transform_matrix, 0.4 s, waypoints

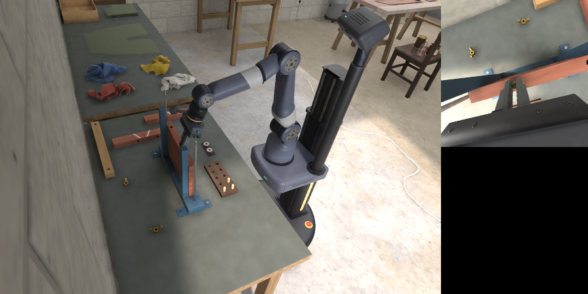R 556 0 999, 35 -1 -94, -1 -100 0, 10. Base. Camera 841 846 1789, -35 -66 -67, -91 41 7
matrix: 0.937 -0.012 0.348 0.556 -0.009 -1.000 -0.008 0.000 0.348 0.004 -0.938 0.999; gripper: 0.010
base: 0.000 0.000 0.000

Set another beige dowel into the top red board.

matrix: 0.936 -0.012 0.352 0.556 -0.010 -1.000 -0.007 0.000 0.352 0.003 -0.936 0.996; gripper: 0.000
